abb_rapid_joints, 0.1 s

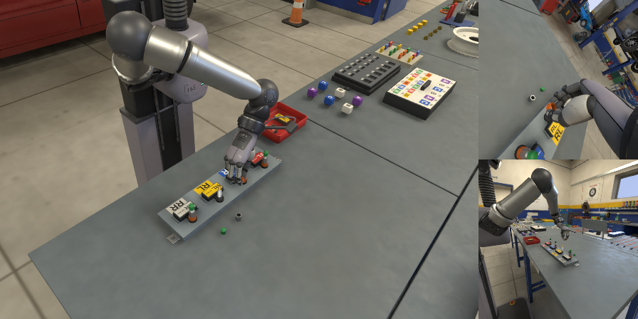R joints 137 26 42 109 101 88 -39, 466 -158 958, 0 0 -100, 18 -98 0, 11, tips 13 27 104, 20 51 105, 5 51 105, -8 34 49. Torso joints 714. Base. Camera 830 -577 1524, -49 55 -68, 72 69 4
MoveAbsJ [137.2,25.8,41.6,108.7,101.5,88.2,-39.1], vmax, fine, tool0;
g_MoveTo 11.0;
Set_thumb [13.0,27.5,104.0];
Set_index [19.6,51.3,105.2];
Set_middle [5.4,50.9,105.2];
Set_ring [-8.2,34.4,49.1];
Set_torso [714.3];
Set_base [0.0,0.0,0.0];

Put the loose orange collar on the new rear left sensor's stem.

MoveAbsJ [141.5,32.2,38.1,118.5,98.7,87.5,-36.4], vmax, fine, tool0;
g_MoveTo 0.0;
Set_thumb [13.4,34.0,102.1];
Set_index [19.0,48.3,104.3];
Set_middle [5.2,48.1,103.5];
